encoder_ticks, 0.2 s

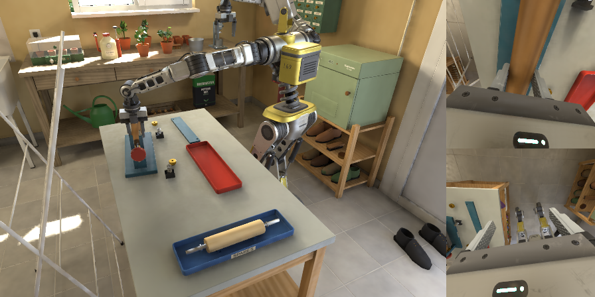R joints 126 3 -100 67 -54 96 -116, 436 31 412, 0 0 -100, 0 -100 0, 110. L joints 68 97 -96 53 110 -69 -71, 207 732 106, 0 0 -100, -41 -91 0, 44. Torso joints 432. Base. Camera -916 1178 720, 66 -55 -51, -64 -77 0
3478,2079,906,2815,1433,3145,723,110,2825,3149,951,2655,3299,1259,1235,44,432,0,0,2048

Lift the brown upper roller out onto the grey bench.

3478,2082,906,2819,1433,3144,724,110,2837,3172,1001,2678,3255,1215,1252,34,432,0,0,2048
